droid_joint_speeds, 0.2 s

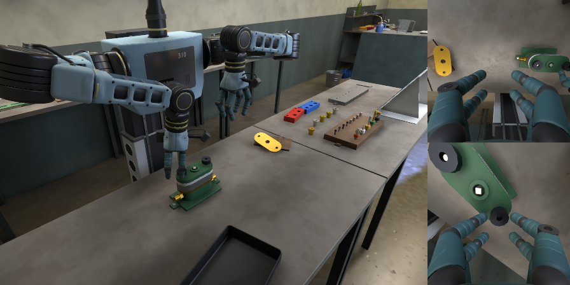R joints 113 48 -119 136 -84 76 -58, 310 -159 120, -7 -9 -99, 78 -63 0, 35, tips 19 -25 131, 19 26 131, -19 25 131, -19 -25 131. L joints 94 35 -77 126 -79 101 2, 328 72 233, 0 0 -100, 0 -100 0, 38, tips 19 27 131, 19 -27 131, -19 -27 131, -19 27 131. Torso joints 734. Base. Camera 834 -503 554, -63 60 -49, 70 72 -2

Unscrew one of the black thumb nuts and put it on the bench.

[0.08, 0.02, -0.09, -0.02, 0.19, -0.23, 1.98, 0.69, 0.000, 0.000, 0.000, 0.000, 0.000, 0.000, 0.000, 0.000, 0.000, 0.000, 0.000, 0.000, 0.00, 0.00, 0.00, 0.00, 0.01, 0.00, 0.00, 0.66, 0.000, 0.000, 0.000, 0.000, 0.000, 0.000, 0.000, 0.000, 0.000, 0.000, 0.000, 0.000, -0.002, 0.000, 0.000, 0.00]
